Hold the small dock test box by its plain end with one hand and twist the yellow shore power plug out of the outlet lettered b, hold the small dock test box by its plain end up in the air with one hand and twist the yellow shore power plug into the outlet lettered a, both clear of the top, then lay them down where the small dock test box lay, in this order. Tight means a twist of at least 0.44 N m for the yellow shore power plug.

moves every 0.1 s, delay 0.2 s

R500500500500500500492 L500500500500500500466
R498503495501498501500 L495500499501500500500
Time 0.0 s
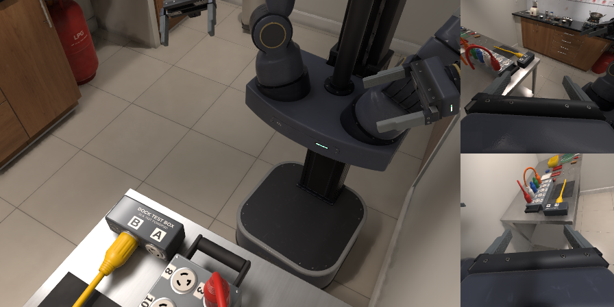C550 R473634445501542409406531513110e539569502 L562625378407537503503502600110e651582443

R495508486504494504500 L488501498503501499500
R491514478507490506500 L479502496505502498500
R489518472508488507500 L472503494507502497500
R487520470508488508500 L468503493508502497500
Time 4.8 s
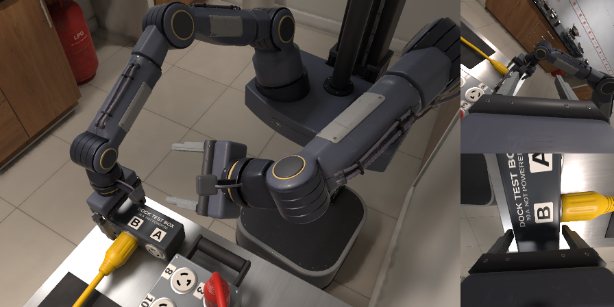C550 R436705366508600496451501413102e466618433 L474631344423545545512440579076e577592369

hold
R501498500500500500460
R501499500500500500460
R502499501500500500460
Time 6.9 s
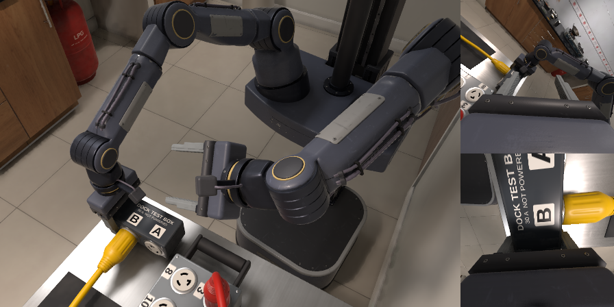C550 R437702366507600497451501413076e467616433 L474631344423545545512440579076e578592369

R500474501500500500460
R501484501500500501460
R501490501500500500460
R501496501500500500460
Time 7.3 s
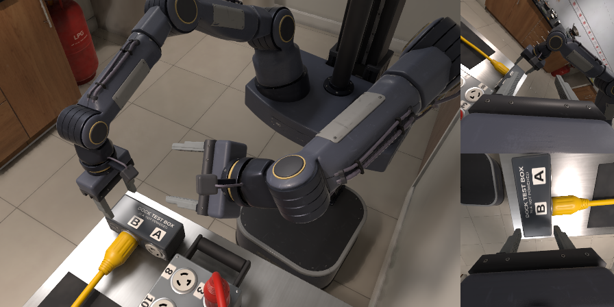C550 R436686366508600496451500413067e468610436 L474631344423545545512440579076e577592369

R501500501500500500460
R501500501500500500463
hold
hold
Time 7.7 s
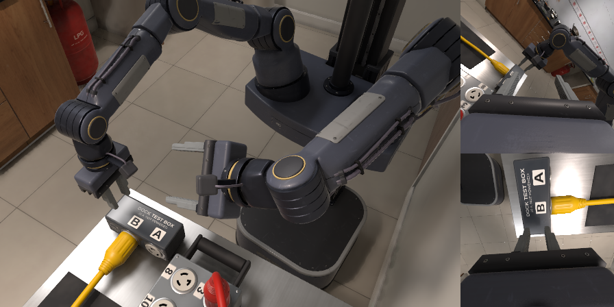C550 R436684366508600496451500413023e469609436 L474631344423545545512440579076e577592369

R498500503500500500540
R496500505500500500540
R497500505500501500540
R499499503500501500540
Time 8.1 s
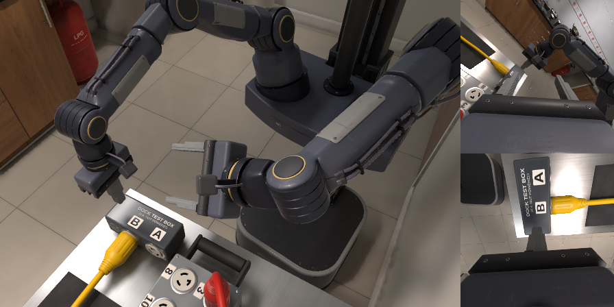C550 R436684366508600496451500413000e469610436 L474631344423545545512440579076e577592369

R500499501500500501540
R501499500500500501540
R502499501500500500540
R501499501500500500540
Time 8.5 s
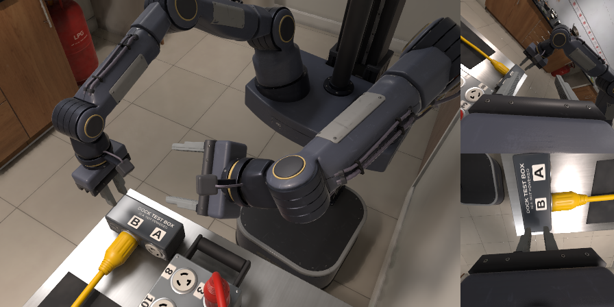C550 R435684367507600496450500413032e468609437 L474631344423545545512440579076e577592369

R501499501500500500540
R501499501500500500527
hold
R501500501
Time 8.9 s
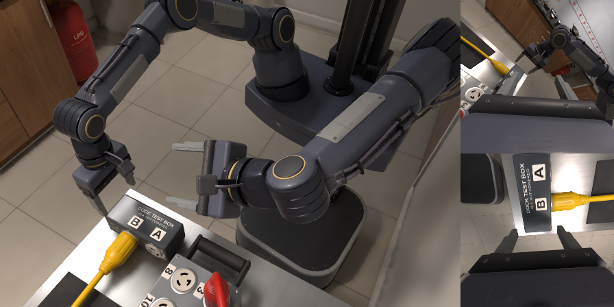C550 R435684367507600496450500413090e468609437 L474631344423545545512440579076e577592369

R501508500
R502518500
R503531500
R503539500
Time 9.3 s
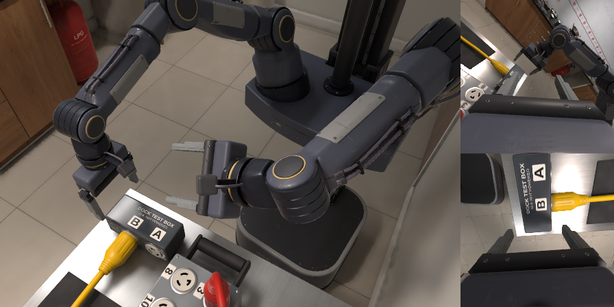C550 R435685367507600496450500413102e468610437 L474631344423545545512440579076e577592369

R503537500
R502528500
R503521500
R502516500
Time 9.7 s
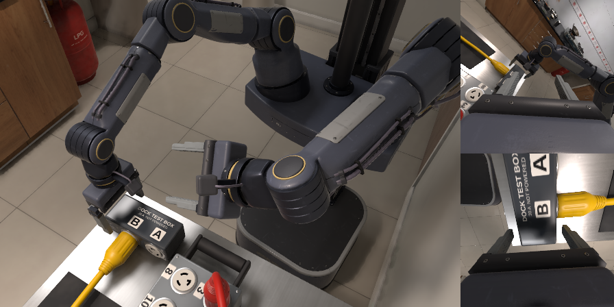C550 R436700366508600496450500413102e466615434 L474631344423545545512440579076e577592369

R502509501
R501502501
hold
hold
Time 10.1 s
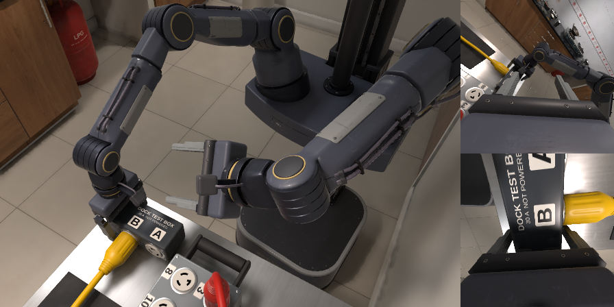C550 R437708366508600496450500413102e466618433 L474631344423545545512440579076e577592369

R501499500500500500460
R501499501500500500460
R501499501499500500460
hold
R501499501500500500460
R501499501501500500460
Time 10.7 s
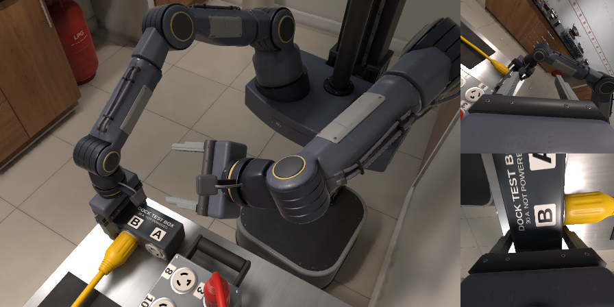C550 R437708366507600496450500413090e466618433 L474631344423545545512440579076e577592369

R501499501500500500490
R501500501500500500490
R501500501500500500490
hold
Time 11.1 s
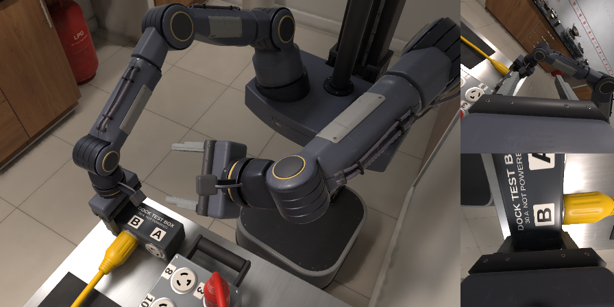C550 R436707366508600495450500413075e466618433 L474631344423545545512440579076e577592369

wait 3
R501492501
R501483501
R500469499
R501460499
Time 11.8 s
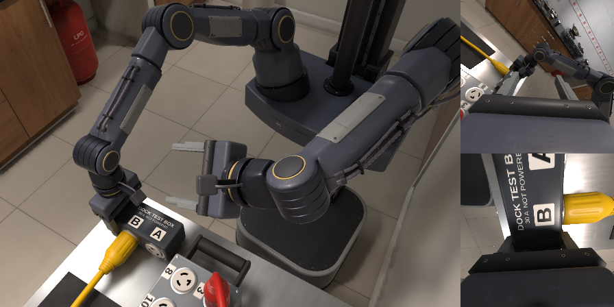C550 R437707367508600496450501413075e466618433 L474631344423545545512440579076e577592369

R501455500498500500500
R501458500
R501467499
R501478500
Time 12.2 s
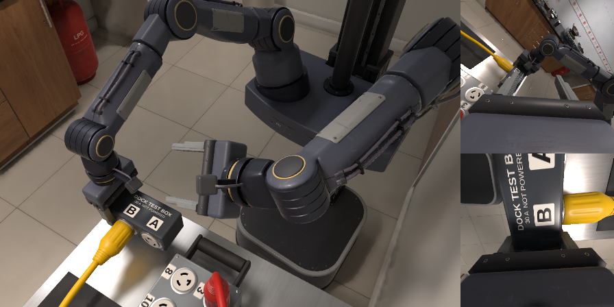C550 R436693366507600497450501413075e468612435 L474631344423545545512440579076e578592369

R501488501
R501494500
hold
R501497500
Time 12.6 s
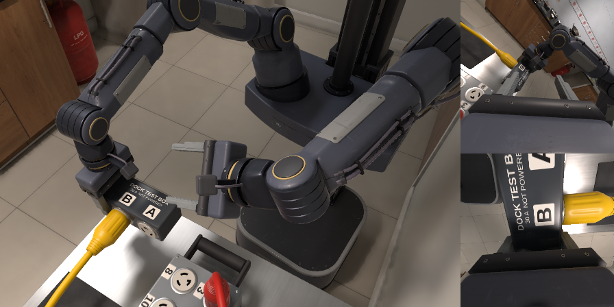C550 R436684366507600497450501413075e470609436 L474631344423545545512440579076e578592369

R502496500496500499500
R505493500492501501500e495490513
R510488500488502503500
R515484501485503504500
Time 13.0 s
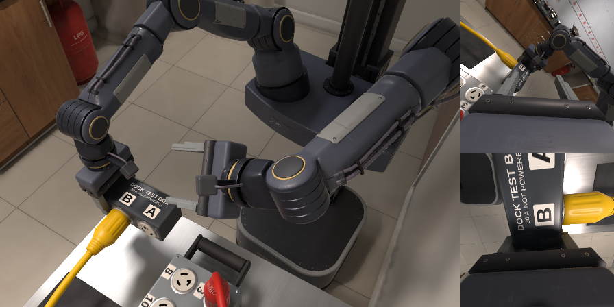C550 R437684366507600495450499413075e470608436 L474631344423545545512440579076e578592369

R517481501483504505500
R518480500481504506500
R518481500482504505500
R518481501482504505500
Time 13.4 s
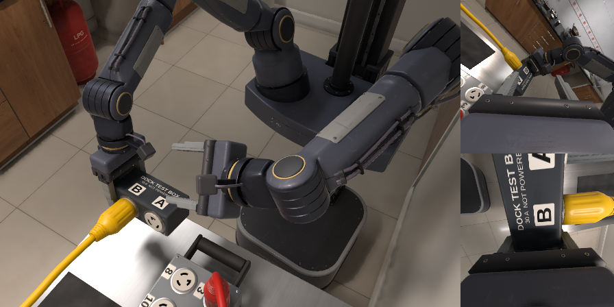C550 R443678366498597475446478419075e472596448 L474631344423545545512440579076e578592369

R517481501482504506500
R517480501482503506500
R518480500482503506500
R518480501482504506500
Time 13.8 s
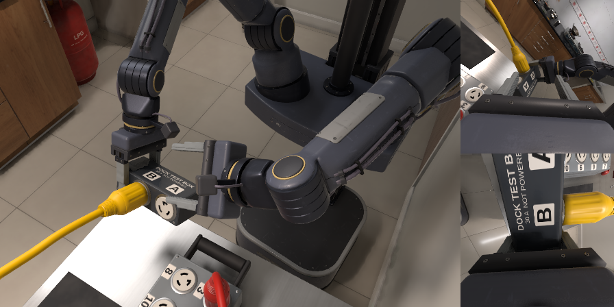C550 R450671366487587452445454430075e478585460 L474631344423545545512440579076e577592369

R517480501482504506500
R515482501485503505500
R513485501488502504500
R508490500492501502500
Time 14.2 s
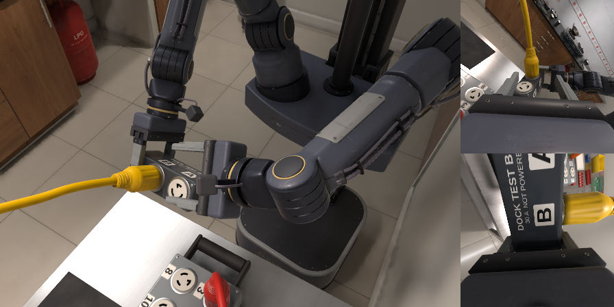C550 R456664367476571434447434447075e488577466 L474631344423545545512440579076e577592369

hold
hold
hold
hold
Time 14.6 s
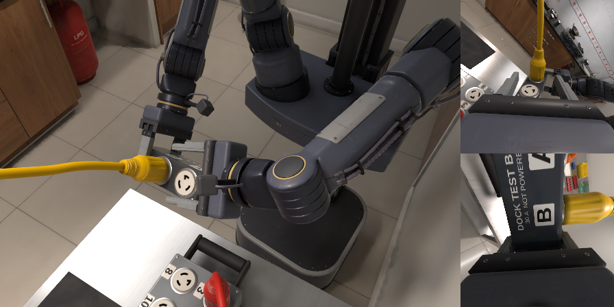C550 R459662366473565429448428453075e496573465 L474631344423545545512440579076e577592369

hold
hold
L493504506
L484509511
L473514518
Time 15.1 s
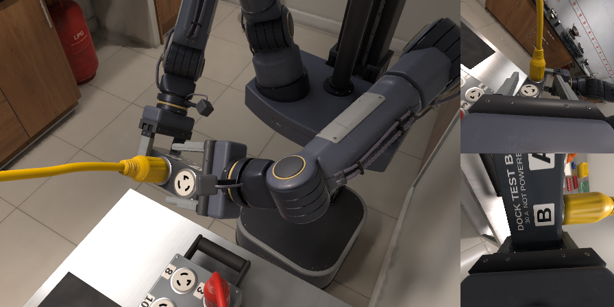C550 R459662366473566429448428453075e496574465 L474631344423545545512440579076e577592369

L468517520
L469517520
L476513516
L482510513
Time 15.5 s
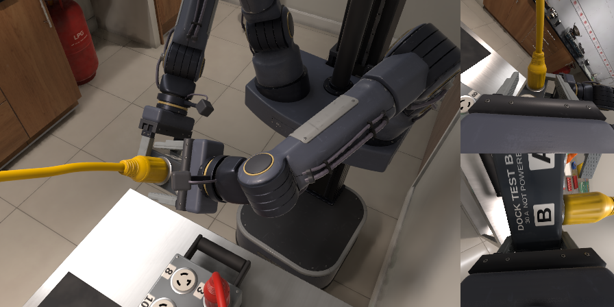C550 R459662366473566429448428453075e496574465 L463637351423545546512440579076e570595370

L487508510
L493503505500500501500
L498501502
hold
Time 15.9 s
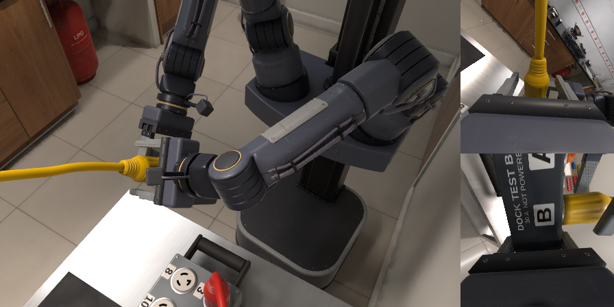C550 R459662366473566429448428453075e496574465 L454642356423545545512440579076e564598371

R502497501
hold
hold
L501499501500500500460
L501499501500500500460
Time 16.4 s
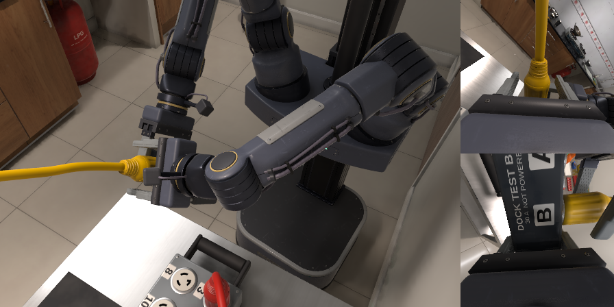C550 R459662366473566429448428453075e496574465 L453643356423544546512440579076e564599370

L501499501500500500460
hold
L502499501500500500460
L502499501500500500460
L502498501500500500490
L501499501500500500490
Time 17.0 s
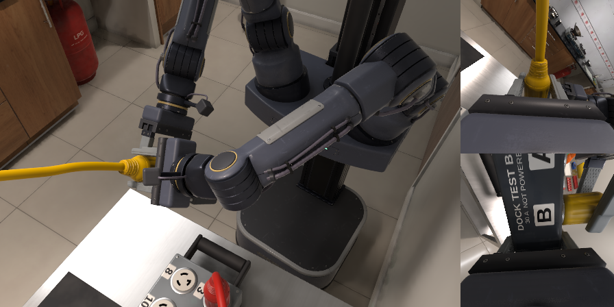C550 R459662366473565429448428453075e496573465 L453643356423544545512440579048e564599371

L501499501500500500490
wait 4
R501498502501503501500 L501499500498497498500
R501497504503506503500 L501500499495495496500
R502495505505508505500 L501499498494492495500
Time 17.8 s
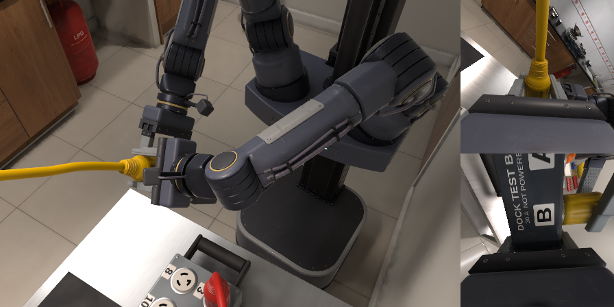C550 R459662367473566429448428453075e496573465 L453643356423545545512440579047e564599371

R501495505506509506500 L501499498493491495500
R501495504504507505500 L501499498494492496500
R501496504503505504500 L501500499496494497500
L500499499
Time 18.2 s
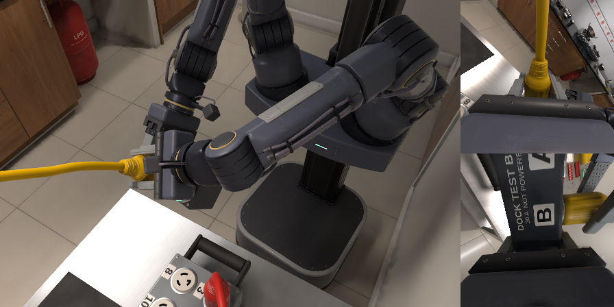C550 R459661368462568438448428454075e509571459 L453643356422553534500446584047e564594375

R501498502500501501500
R501499502500500500500 L499498499
R503500502499499500500 L499496499499500501500
R503500503499498500500 L499494498
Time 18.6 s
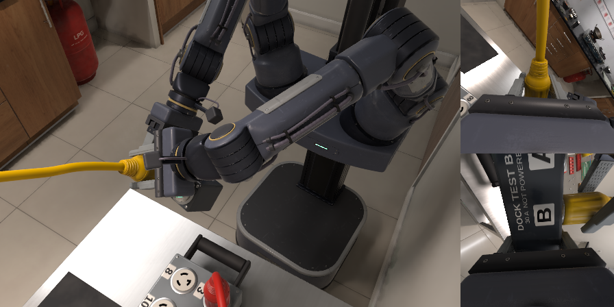C550 R459660368458569441449428453075e515571456 L453643355422555530496447585047e564593377

R504501503 L499494498500500502500
R504502504500497500500 L497491497
L496489495
R505502504 L493486493
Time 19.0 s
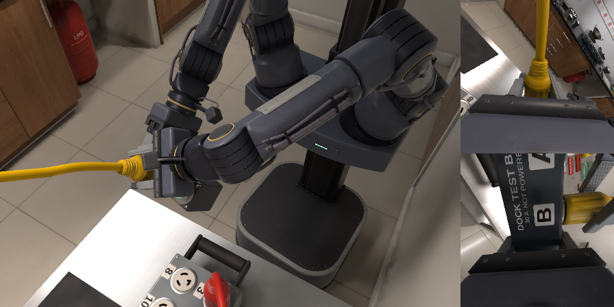C550 R459660368458568440449428454075e515571456 L453643355422555531496447585047e564593377

R504501503500499500500 L492484491
R500495499498501499500 L495491497500501500500
R500495499498501498500 L497493498
L499496500
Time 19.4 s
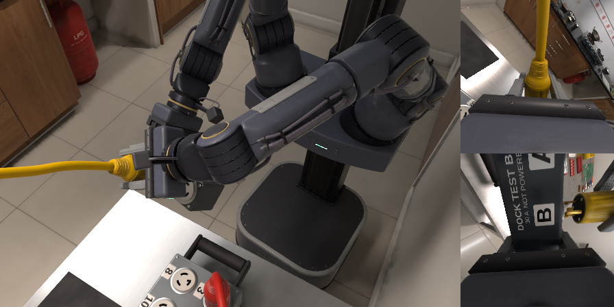C550 R459661369459568440449428453075e515571457 L450639352422554530497447585047e562595377

hold
hold
L501498501
hold
L502498500499500500500
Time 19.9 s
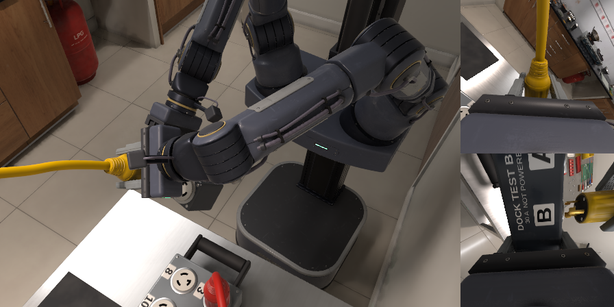C550 R459660368460569439448428453075e514571457 L449637352422554531497447585047e560596377

L508498494
L515497488
L523496480
L527496476
L525498481
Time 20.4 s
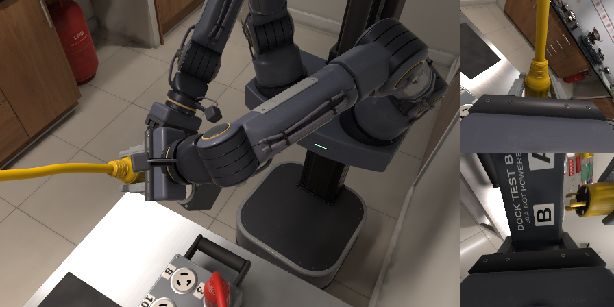C550 R459660368460569439448428453075e514571457 L452637349422555531497448585047e562596376

L518502491
R501498501 L509502498
hold
L501499501
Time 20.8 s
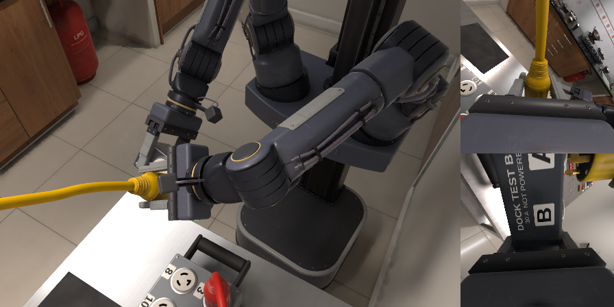C550 R459660368460569439448428453075e514571457 L461637341422555531497447585047e568595372

hold
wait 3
L501499502
L501500502
L502501503500501501500
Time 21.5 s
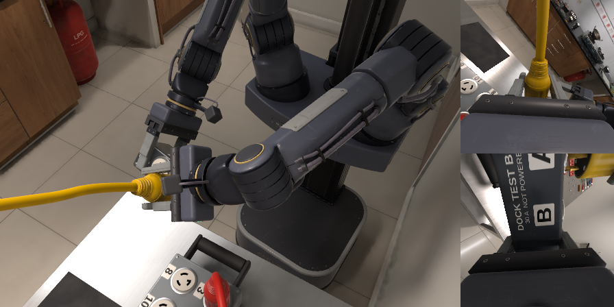C550 R459660368460569439448428453075e514571457 L462637341422555531497448585047e568594372

L504502504
L505504504
L505504504
hold
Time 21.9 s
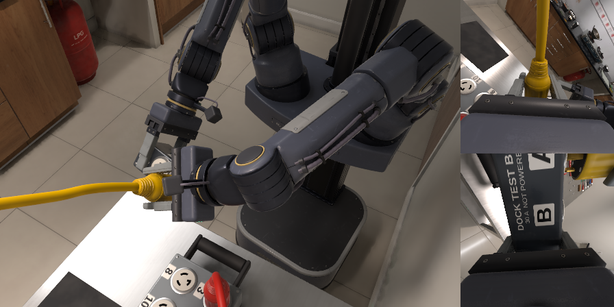C550 R459660368460569439448428453075e514571457 L462639342422554532498447585047e569594372

hold
hold
R501497501499501499500 L503501502499500500500
R501497501498501498500 L505504504
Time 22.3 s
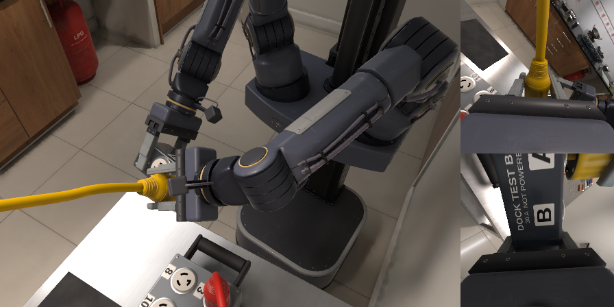C550 R459660368459569440448428453075e514571457 L463640342422554532498447585047e570593372

R500496500497502498500 L505504504
R499495500497502498500 L504503503500500499500
R499494499496503497500 L505504503
R498494499496504497500 L505505504
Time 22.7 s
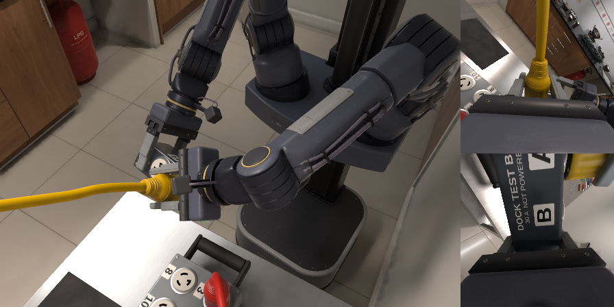C550 R459660368460569440448428453075e514571457 L464641343422554531497448585047e571592372

R498493499495505497500 L506506504500500500500
R497492498 L506506504
L506506504
L505506505501501499500
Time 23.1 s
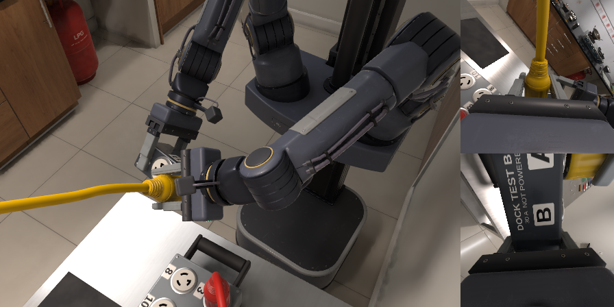C550 R459661368460569440448429453075e514571457 L465642343421554530497447585047e572592372

R498494499495505496500
hold
hold
hold
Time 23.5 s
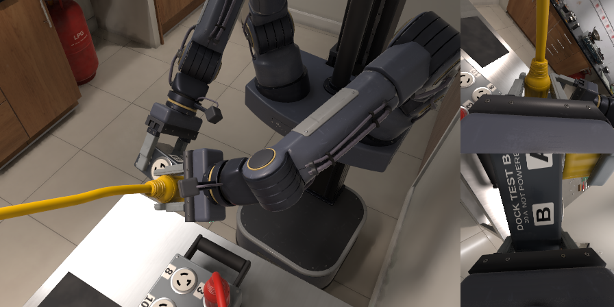C550 R459660368460569440448428453075e514571457 L466642343421554530496447585047e573591372

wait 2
R498495499496503497500 L502502503
R498497499496501497500 L502501503501502501500
R498500497495498496500 L501499503503505503500
R498503495494495494500 L501498503504507504500
R498505494493493494500 L501498503505508505500
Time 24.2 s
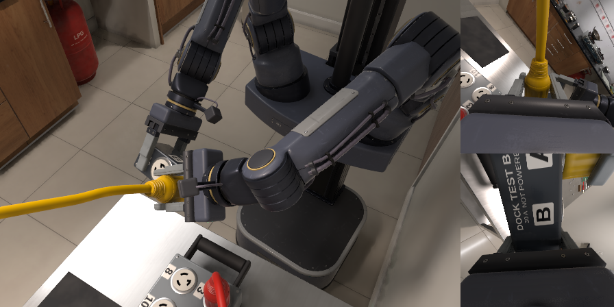C550 R459661368460569439448428453075e513571457 L466642344421553531497447584047e573592372

R499504495493493494500 L501497504505508505500
R500502495494494494500 L502497503505507505500
R501500496494494495500 L502496503504507505500
R501500498496496497500 L502496502
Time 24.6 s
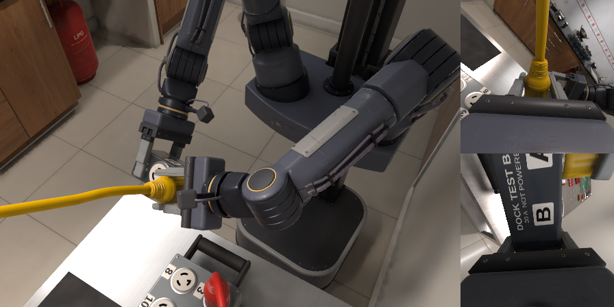C550 R458664365471567431448429453075e499574461 L466642344421546541508441581047e572596367

L502495501
R503499501499499498500
hold
hold
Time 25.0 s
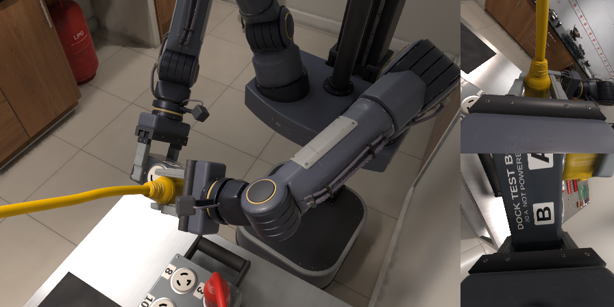C550 R457664364476565428449428453075e491576464 L465642344422543545513440579047e571599366

hold
hold
R502499502499501499500 L501498501501503501529
R502498503500503499500 L501499500501503500500
L509495496
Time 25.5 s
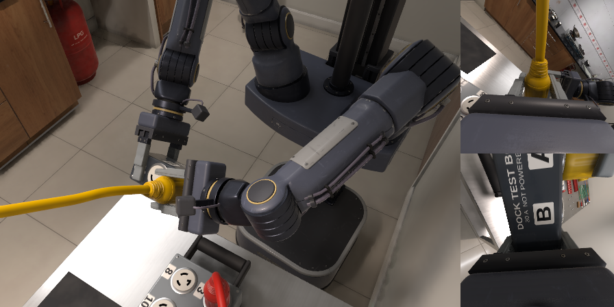C550 R457664364476565428449428453075e491576464 L465642344422542546513440579047e571599365

R501497502 L519490490
L531482483
R501497500498500499500 L536481480
R498502500502499498500 L531484483
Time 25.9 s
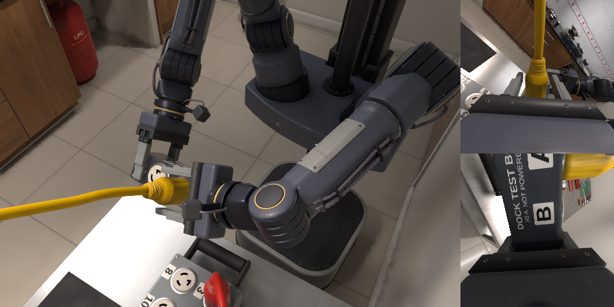C550 R457664365474566430448429452075e493575463 L470639341423542547514439578066e572599365

R493507500507497496500e470513504 L522488489
R487510501511497494500e461520504 L511493495
R485511501513496493500e463523500
R486510501513496492500e469524493 L501500501
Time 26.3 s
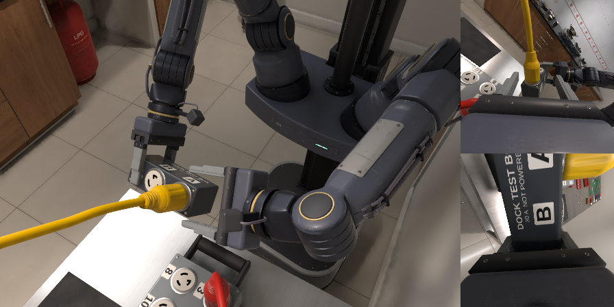C550 R455667365478574436447436444075e488577464 L481633334423542548515439578076e579596363

R487510500513495492500e474523487
R486511501514495492500e478524481
R486512501514496493500e481526477
R486512501513496493500
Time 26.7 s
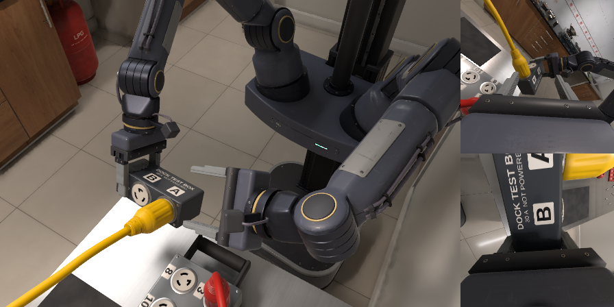C550 R448673365491589455446457428075e475587461 L482633334423542548515439578076e580596363

R486512501513496493500
R484516501514496492500
R485522500514497493500
R488530500510497494500
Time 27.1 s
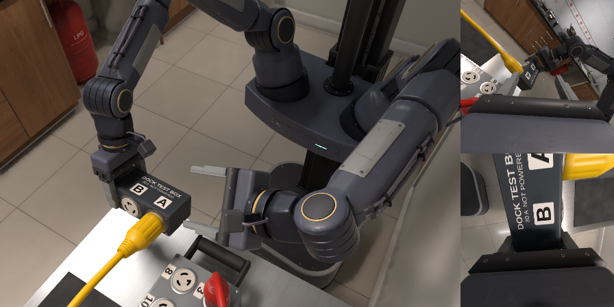C550 R442680366502597477448482417075e468598451 L482633334423542548515439578076e580596363

R493535500506498496500
R496536501502499498500
R499534501
R500524500
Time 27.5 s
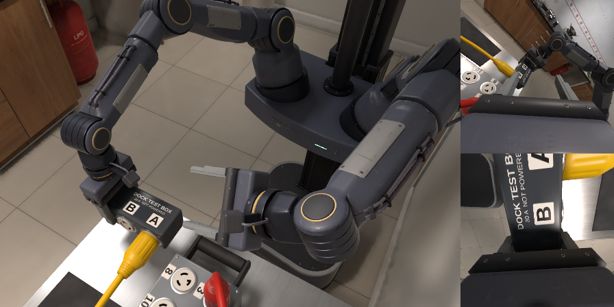C550 R437695366510599495450500413075e465613438 L481633334423542548515439578076e580596363

R501515501
R501508500
R501507501
R501503500
